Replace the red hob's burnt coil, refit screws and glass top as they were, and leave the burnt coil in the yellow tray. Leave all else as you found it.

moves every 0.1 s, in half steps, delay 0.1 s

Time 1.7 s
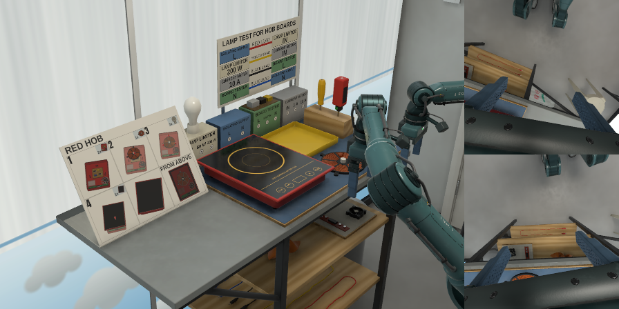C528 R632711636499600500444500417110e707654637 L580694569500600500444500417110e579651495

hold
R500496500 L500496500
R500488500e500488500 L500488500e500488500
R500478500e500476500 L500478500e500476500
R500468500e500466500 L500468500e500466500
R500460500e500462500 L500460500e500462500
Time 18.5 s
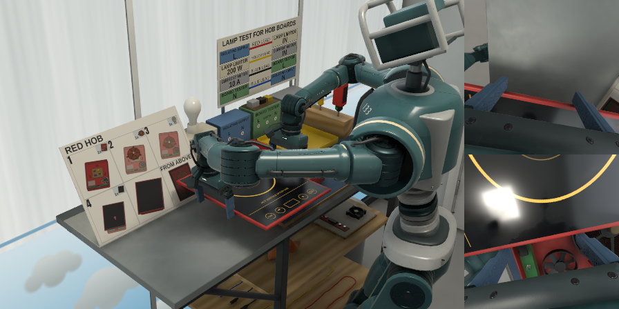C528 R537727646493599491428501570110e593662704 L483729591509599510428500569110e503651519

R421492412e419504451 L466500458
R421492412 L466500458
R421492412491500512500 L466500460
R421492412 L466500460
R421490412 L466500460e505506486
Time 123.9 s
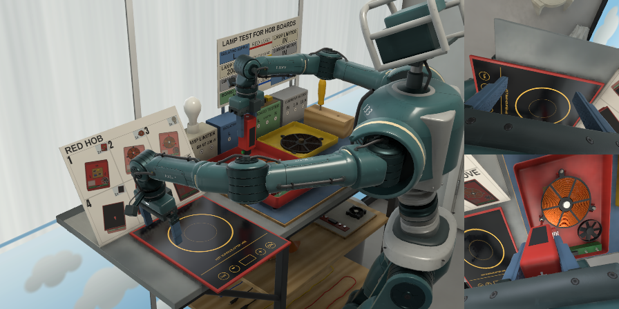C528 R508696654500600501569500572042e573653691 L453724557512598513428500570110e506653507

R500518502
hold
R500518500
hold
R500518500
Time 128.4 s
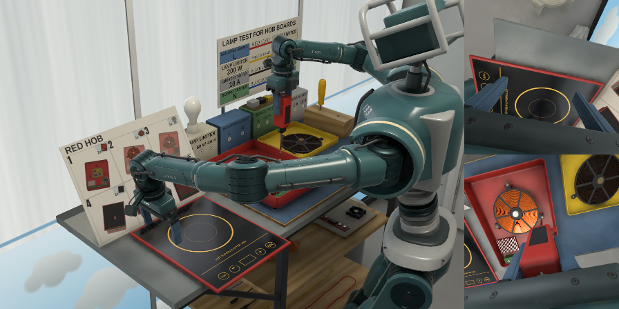C528 R538691684500600500570500572042e607653710 L453724557512598513428500570110e506653507

hold
hold
hold
R498506502
R496514506
R496518506
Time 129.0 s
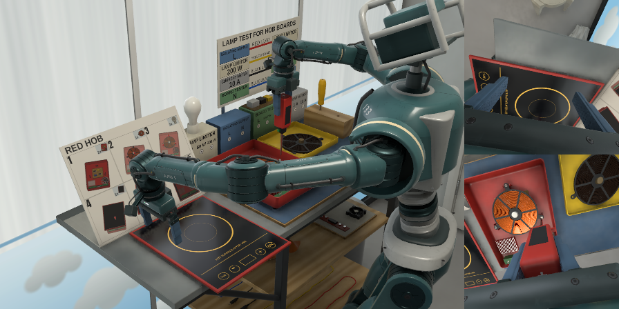C528 R538692684500600500570500572042e606654710 L453724557512598513428500570110e506653507

R498516502
R500514500
R500512500
R500514500e502498502
R500514500
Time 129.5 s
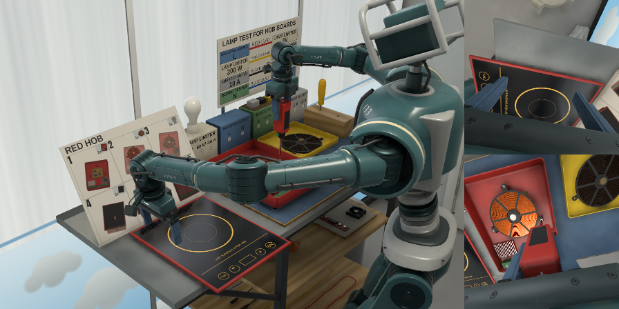C528 R537696685500600500570500572042e607655710 L453724557512598513428500570110e506653507

R500514500
hold
hold
R500514500
hold
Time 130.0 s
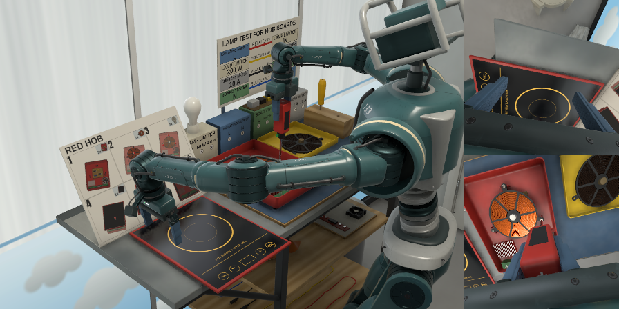C528 R538696685500600501570499572042e607654710 L453724557512598513428500570110e506653507

hold
R500516500
hold
R500516500
hold
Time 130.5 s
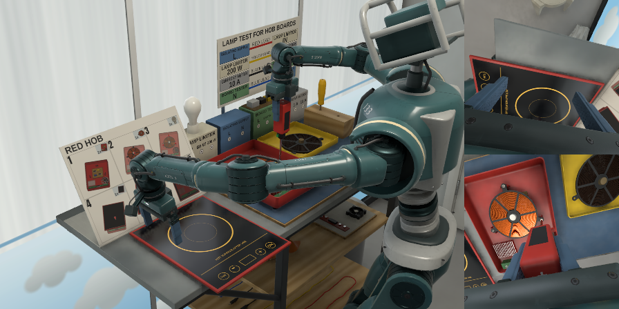C528 R538697685500600501570499572042e607654710 L453724557512598513428500570110e506653507

R500516502
hold
R500516500
R500516500
hold
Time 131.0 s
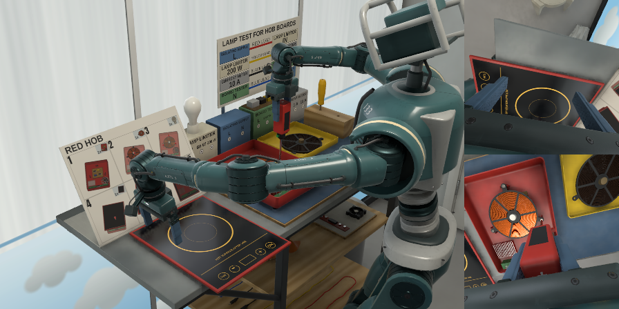C528 R538697685500600501570499572042e607655710 L453724557512598513428500570110e506653507

R500516500
hold
R500516500
hold
R500516500
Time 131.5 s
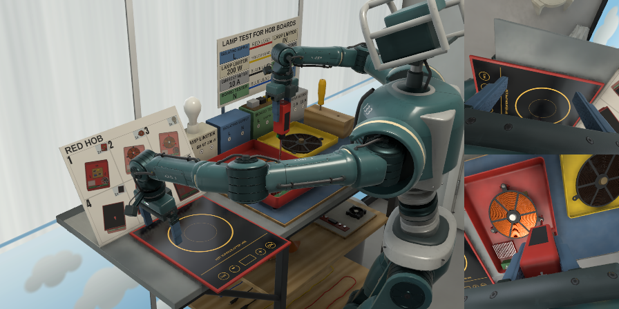C528 R538697685500600501570499572042e607655710 L453724557512598513428500570110e506653507

hold
R500516502
hold
R500516500
R500516500
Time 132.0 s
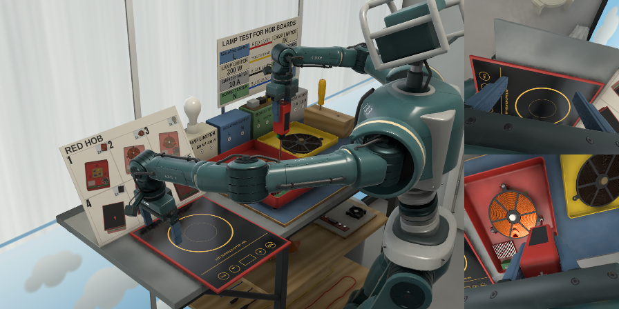C528 R538697685500600501570500572042e607655710 L453724557512598513428500570110e506653507

hold
hold
R500516500
hold
R500518500
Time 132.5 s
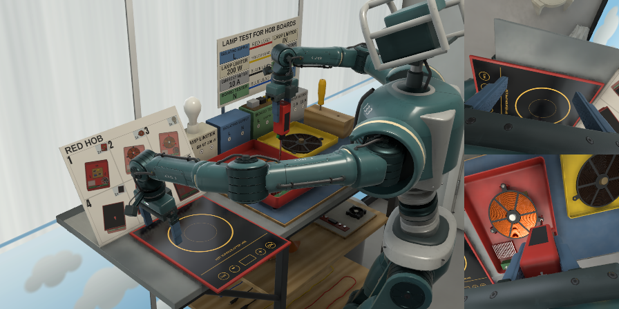C528 R537697685500600501569499573042e607655710 L453724557512598513428500570110e506653507

hold
hold
hold
hold
hold
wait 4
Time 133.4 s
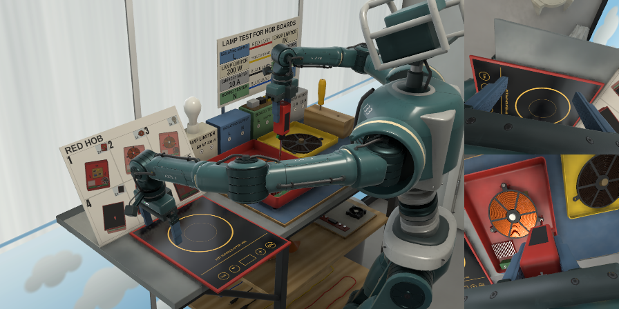C528 R538697685500600501568499573042e607655710 L453724557512598513428500570110e506653507

R500510502498500500500
R500504502498498500500
R500500502498494500500
R500498500500490500500
R500494500500492500500
R500486500500494500500
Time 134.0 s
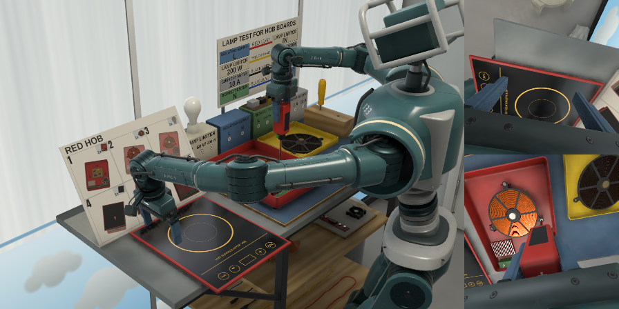C528 R537697685500600500564500577042e607655710 L453724557512598513428500570110e506653507

R500474500
R500464498
R500456498
R502452504
R517460523
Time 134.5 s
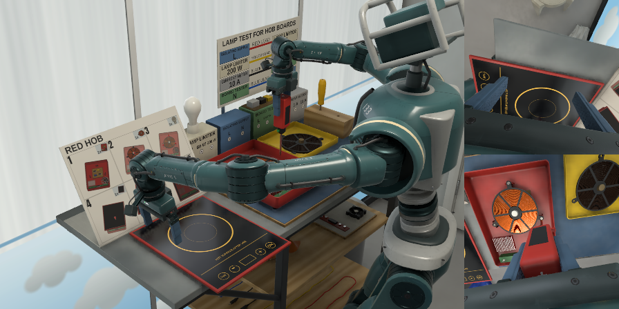C528 R538689685500600500563500578042e606651710 L453724557512598513428500570110e506653507

R536474546500502500500
R552486567
R562492578500502500500
R566494582500504500500
R566494582
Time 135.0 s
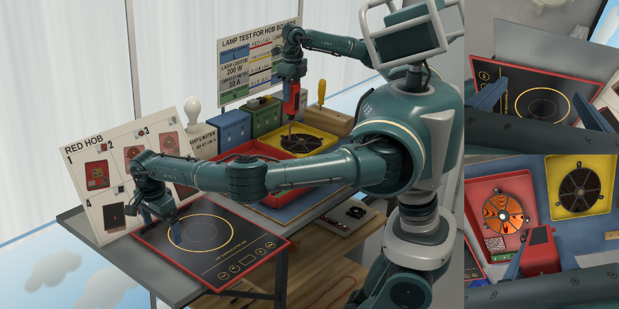C528 R551684703500600500565500576042e622652713 L453724557512598513428500570110e506653507

R566494582500502500500
R564496582500502500500
R563496584500504500500
R564494582
R566494582500502498500
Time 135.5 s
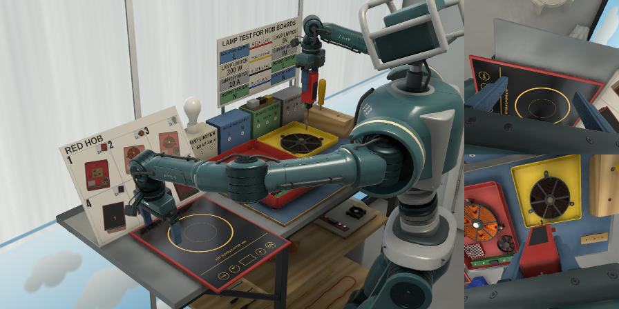C528 R569683725500600500566500575042e638653712 L453724557512598513428500570110e506653507

R566494582500502498500
R564494582500504500500
R564494582
R564496582
R564496582502502500500
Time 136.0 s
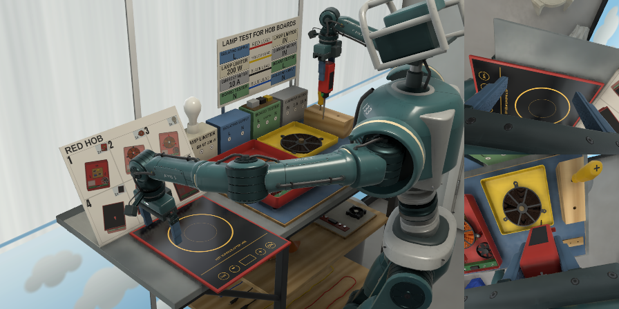C528 R584682745500600500568500573042e646653710 L453724557512598513428500570110e506653507

R562494580502504500500
R556498573
R539510550
R521518527
R507512510500502498500
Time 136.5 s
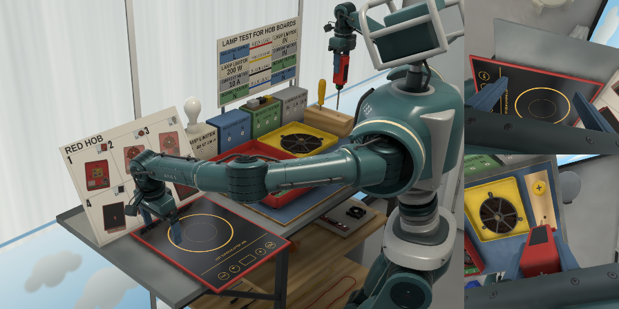C528 R598684763500600500569500572042e646653710 L453724557512598513428500570110e506653507

hold
R498498500500500500500
hold
hold
R500506500
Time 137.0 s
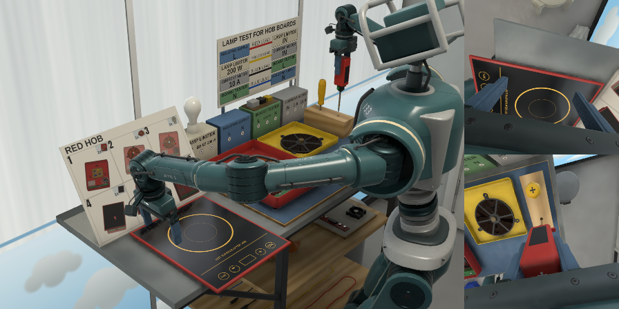C528 R599685764500600500570500572042e646653710 L453724557512598513428500570110e506653507

R498516500
R500520500
R500520498
R500522500
R500528500
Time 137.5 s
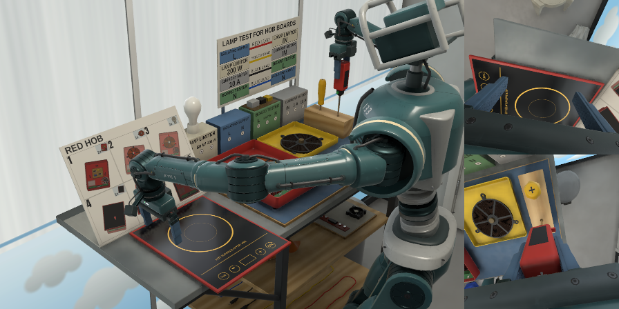C528 R599690764500600500570500572042e647654710 L453724557512598513428500570110e506653507

R500536500
R500542500
R500544500
R500542498
R500532498
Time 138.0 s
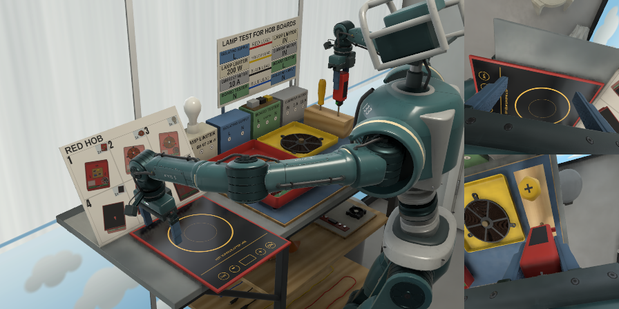C528 R599702764500600500570500572042e649655709 L453724557512598513428500570110e506653507

R500520500
R500508500
hold
hold
R500500500500500500524
hold
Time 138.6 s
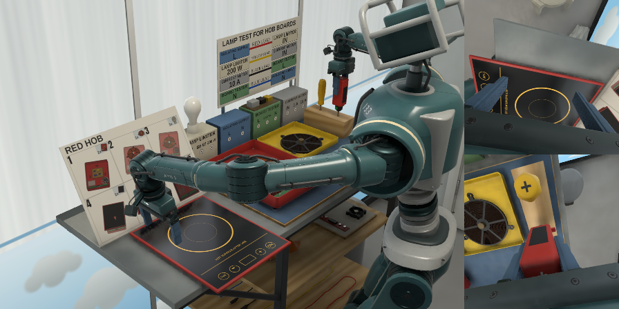C528 R599705764500600500570500572042e650655709 L453724557512598513428500570110e506653507

hold
hold
hold
hold
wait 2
R517492483
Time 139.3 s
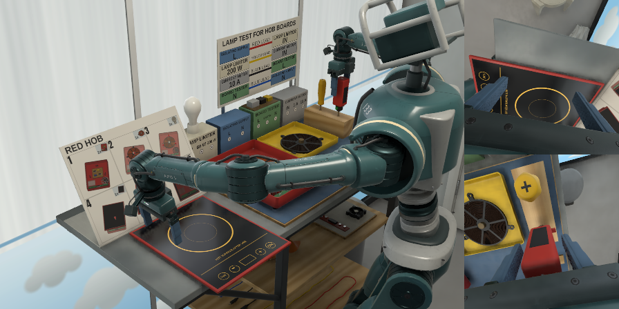C528 R599705764500600500570500572066e650655709 L453724557512598513428500570110e506653507

R534484464
R547476449
R539476438500496502540
R500490428500486502540
R456506419498476502540
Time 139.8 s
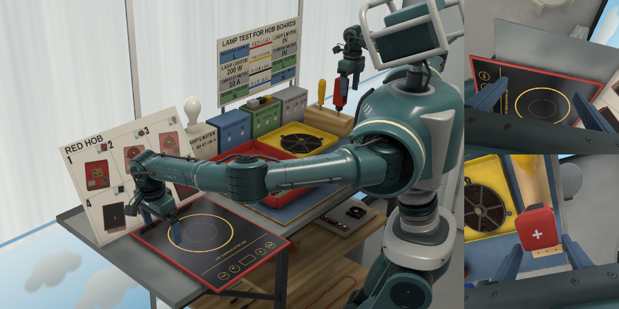C528 R607700752499600501568500573072e665652703 L453724557512598513428500570110e506653507

R435514416498472504533
R430514418498470504500
R430514418500472504500
R430514418500472504500
R432514418498472504500
